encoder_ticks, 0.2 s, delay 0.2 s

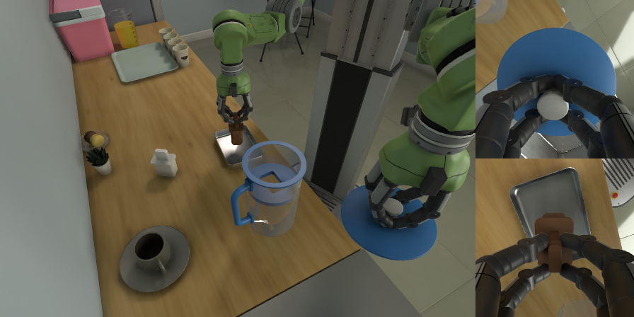R joints -10 -30 71 66 128 137 1, 434 -135 140, 0 0 -100, -73 69 0, 8, tips 19 -12 146, 18 12 146, -18 12 146, -18 -12 146. L joints 16 22 69 18 55 -140 -22, 595 343 281, 0 0 -100, -50 87 0, 0, tips 19 3 146, 18 -6 146, -18 -5 147, -18 5 146. Torso joints 847. Base. Camera 922 344 657, -50 -49 -71, -67 74 -5
1934,1709,2856,2803,3505,3610,2064,8,19,-12,146,18,12,146,-18,12,146,-18,-12,146,2230,2302,2832,2254,2669,450,1802,0,19,3,146,18,-6,146,-18,-5,147,-18,5,146,847,0,0,2048

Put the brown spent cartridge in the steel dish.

1935,1732,2784,2814,3551,3542,2110,0,19,7,136,18,-16,131,-18,-15,131,-18,15,131,2230,2302,2832,2254,2669,450,1802,0,19,-18,133,18,25,126,-18,27,126,-18,-26,125,848,0,0,2048
